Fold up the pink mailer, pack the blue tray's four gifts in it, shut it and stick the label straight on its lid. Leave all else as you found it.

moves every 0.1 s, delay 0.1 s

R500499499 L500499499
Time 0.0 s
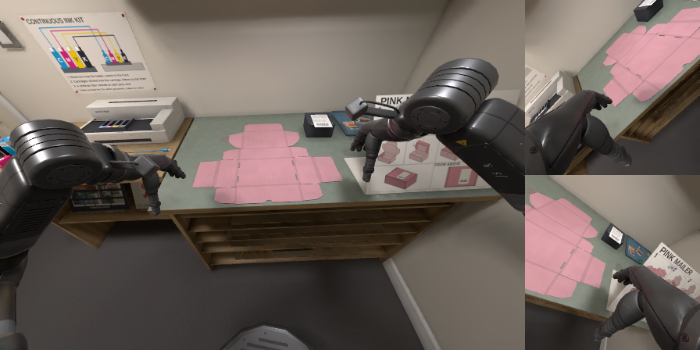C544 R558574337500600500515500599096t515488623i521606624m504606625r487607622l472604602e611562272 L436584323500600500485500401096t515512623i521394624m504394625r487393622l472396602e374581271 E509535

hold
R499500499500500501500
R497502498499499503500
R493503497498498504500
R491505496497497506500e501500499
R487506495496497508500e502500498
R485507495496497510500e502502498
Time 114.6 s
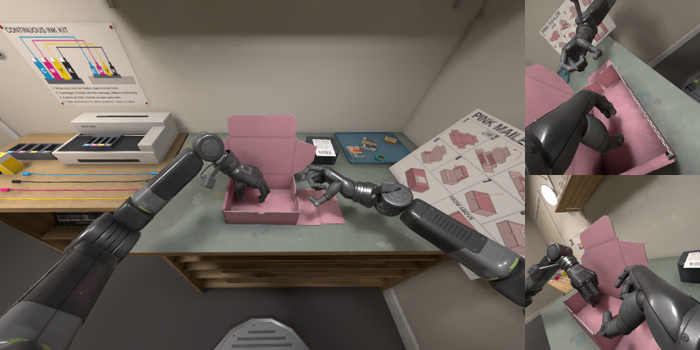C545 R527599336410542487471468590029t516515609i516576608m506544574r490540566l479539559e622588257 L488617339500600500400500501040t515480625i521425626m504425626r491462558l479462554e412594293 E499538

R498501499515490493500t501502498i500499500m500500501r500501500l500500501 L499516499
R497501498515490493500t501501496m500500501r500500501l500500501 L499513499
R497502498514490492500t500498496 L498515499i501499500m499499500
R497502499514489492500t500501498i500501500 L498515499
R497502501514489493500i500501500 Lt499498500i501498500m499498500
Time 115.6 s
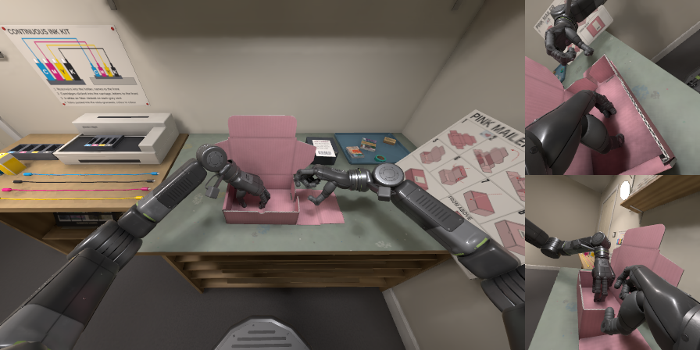C544 R526603335432572486432444547024t516520606i516574608m506544575r490540566l479539560e615591268 L489623340500600501400500501041t516480625i522425625m503423625r491462558l479462554e412597292 E499538

R497501499514490493500 Lt498500499
R497502499514490492500 Li499498499
R497503499514489492500 Lt498498500i499497500
R497502499514489492500 Lt498496500i499496500m499501501
R496509500512491494500 Lt497495501i499495501
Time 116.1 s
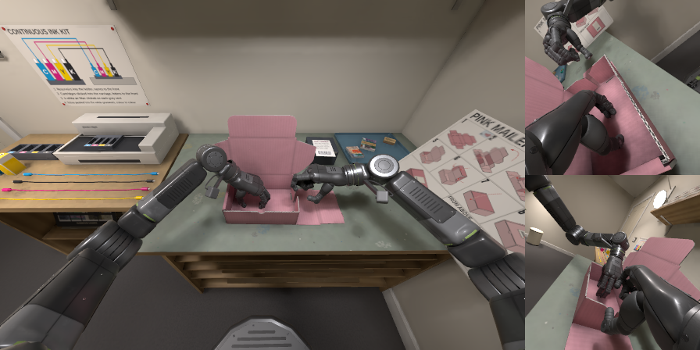C544 R525605335444582494418445517024t516520606i516574608m506544575r490540566l479539560e612591273 L489624340500600501400500501042t515482624i521426625m504424625r491462558l479462554e412597292 E499538

R495520500510493495500e496503503
R492521501505496497500e496505502 Lt501498501i502500501m500501501
R488511502e494504505 Li503502501m501501500
R485502504 Lt502497500i504503501
R483499504 Lt500496500i503504501
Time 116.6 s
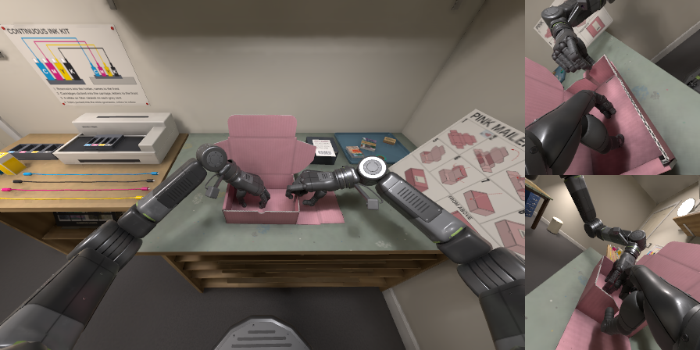C544 R522612335450587500413450501024t516520606i516574608m506544575r490540566l479539560e609592275 L489623340500600501400500501042t516481625i521424625m504425625r491462558l479462554e412597292 E499538

R482499503 Lt499495499i502504500
R481500501 Lt497494499i500505500
R481499498
R482499495
R486499495
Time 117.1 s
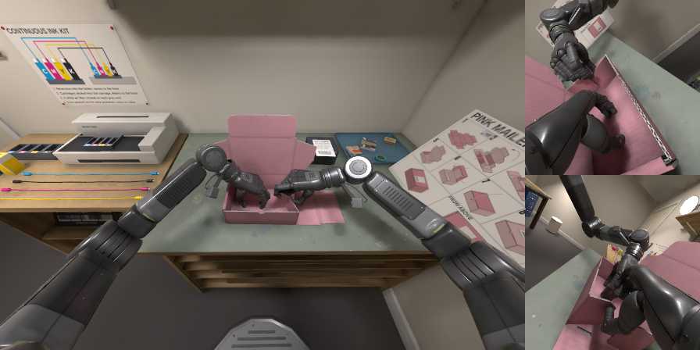C544 R513612335450587500413450501024t516519606i516574608m506544575r490540566l479539560e605594279 L489623340501600501400501501042t517482624i522425626m505425625r491462558l479462554e412597291 E499538

Rt501501500
R503500502
R512500505
R519500506
R521499504
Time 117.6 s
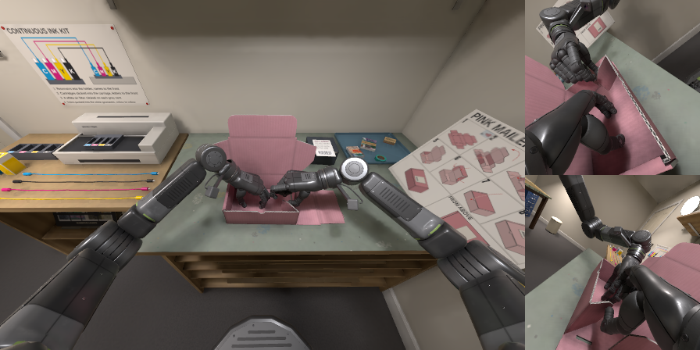C544 R512612335450587500413450501024t517520606i516574608m506544575r490540566l479539560e605594279 L489623340501600501400501501042t516482624i522425626m505425625r491462558l479462554e412597291 E499538

R527495503500500497500e514488494
R536490503500500491500
R543490505500500488500
R545495507500500486500
R545500508500500486500
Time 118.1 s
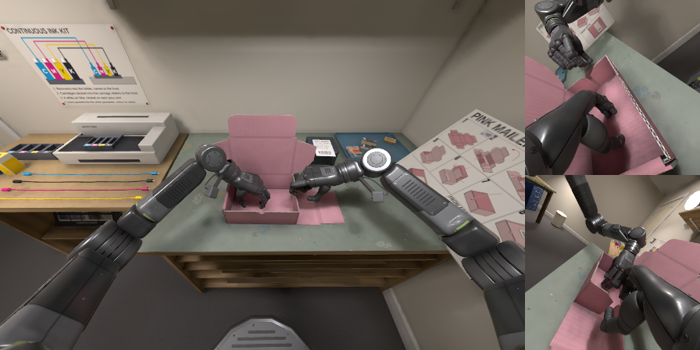C544 R529609337459591501409459501023t517520606i516574608m506544575r490540566l479539560e612587276 L489623340501600501400501501042t516482624i522425626m505425625r491462558l479462554e412597291 E499538

R545503508499500486500
R545507508499500487500
R543511508499500487500e507487498
R535521506500500490500
R524534503
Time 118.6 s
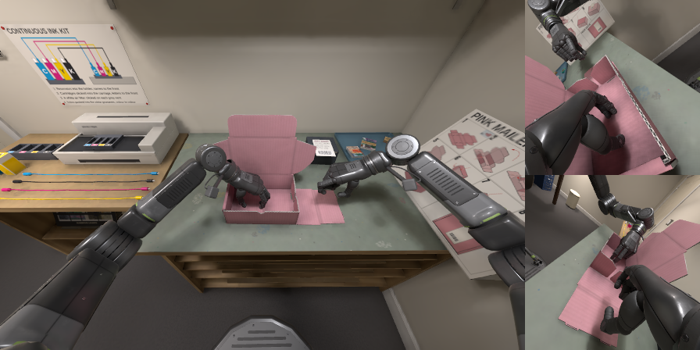C544 R554612341482598500402482502023t517520606i516574608m506544575r490540566l479539560e616580275 L489623340501600501400501501042t516482624i522425626m505425625r491462558l479462554e412597291 E499538

R513533501500499498500
R504516501
hold
hold
hold
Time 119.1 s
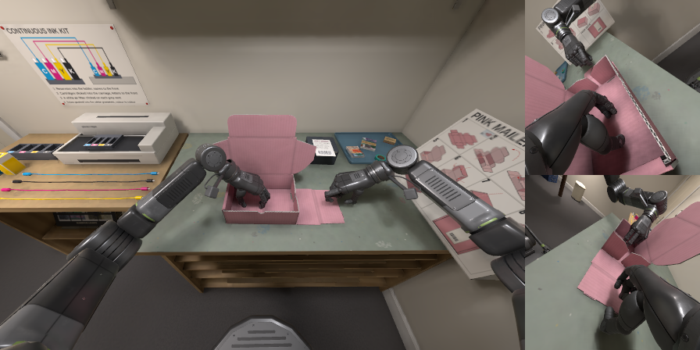C544 R561623341486599500401486501023t517520606i516574608m506544575r490540566l479539560e617582273 L489623340501600501400501501042t516482624i522425626m505425625r491462558l479462554e412597291 E499538

hold
R499500501
R499500502
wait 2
R499500501
hold
R499501501
R498507500
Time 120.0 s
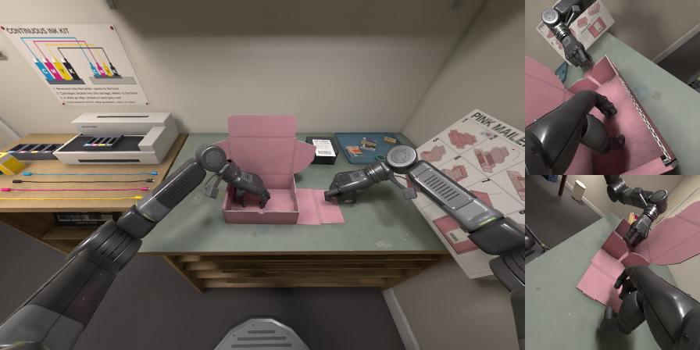C544 R561623342486599500401486501023t517520606i516574608m506544575r490540566l479539560e616582273 L489623340501600501400501501042t516482624i522425626m505425625r491462558l479462554e412597291 E499538

R497514500499501500500
R497515500
R497511500
R495506500
R491504500
